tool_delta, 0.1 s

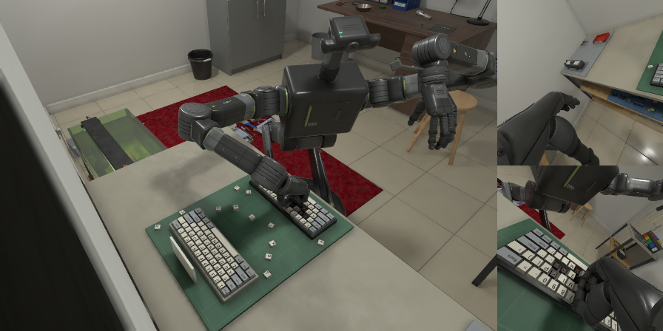R 114 723 661, 0 100 0, 79 -1 62, 0, tips 18 38 106, 19 51 107, 7 43 74, -10 40 66, -21 39 59. L 481 510 724, 0 100 0, -13 0 99, 96, tips 15 12 123, 21 -106 124, 4 -106 125, -13 -107 122, -28 -104 102. Base. Camera 754, -1 65 76, 100 2 0

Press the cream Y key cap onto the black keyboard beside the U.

R501500509500500500500t500503501i500500501m500500500r500500500l500500500 L500500500 B500500500
